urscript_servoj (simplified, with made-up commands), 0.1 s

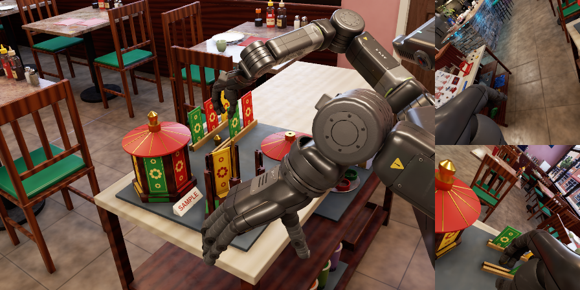R joints 141 43 -121 98 77 -84 88, 574 -291 209, 8 -6 -100, 78 -62 10, 23, tips 15 28 125, 24 66 126, 6 66 126, -10 41 66, -22 40 58. L joints 14 120 29 101 114 -80 25, 411 380 344, 0 0 -100, -100 0 0, 96, tips 15 12 123, 21 -106 124, 4 -106 125, -13 -107 122, -28 -104 102. Torso joints 192. Base. Camera 360 788 748, 19 -84 -51, -98 -18 -8
right: servoj([2.4688, 0.7514, -2.1061, 1.7161, 1.3445, -1.4664, 1.5338])
right: rq_move(195)
right: set_thumb([0.015, 0.028, 0.125])
right: set_index([0.024, 0.066, 0.126])
right: set_middle([0.006, 0.066, 0.126])
right: set_ring([-0.010, 0.041, 0.066])
right: set_little([-0.022, 0.040, 0.058])
left: servoj([0.2492, 2.0978, 0.5048, 1.7663, 1.9917, -1.3876, 0.4277])
left: rq_move(0)
left: set_thumb([0.015, 0.012, 0.123])
left: set_index([0.021, -0.106, 0.124])
left: set_middle([0.004, -0.106, 0.125])
left: set_ring([-0.013, -0.107, 0.122])
left: set_little([-0.028, -0.104, 0.102])
set_torso([0.192])
set_base([0.000, 0.000, 0.0000])

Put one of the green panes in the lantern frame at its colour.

right: servoj([2.4776, 0.9052, -2.1422, 1.7049, 1.2964, -1.3608, 1.3351])
right: rq_move(194)
right: set_thumb([0.015, 0.027, 0.124])
right: set_index([0.023, 0.066, 0.126])
right: set_middle([0.006, 0.066, 0.125])
right: set_ring([-0.010, 0.040, 0.066])
right: set_little([-0.022, 0.040, 0.059])
left: servoj([0.2474, 2.0978, 0.5039, 1.7682, 1.9901, -1.3858, 0.4286])
set_base([0.000, 0.000, -0.0001])
